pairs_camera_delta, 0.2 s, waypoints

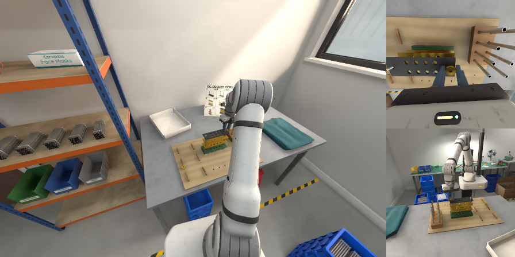R 226 4 874, 0 77 64, 90 -28 34, 25. Base. Camera 1559, 0 -77 -64

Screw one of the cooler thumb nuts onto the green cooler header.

position x=+0 y=+1 z=+0 rotation rx=+0.0 ry=+13.8 rz=+11.5 grip=+10 | base forward=+1 left=+0 turn_left=+0.0
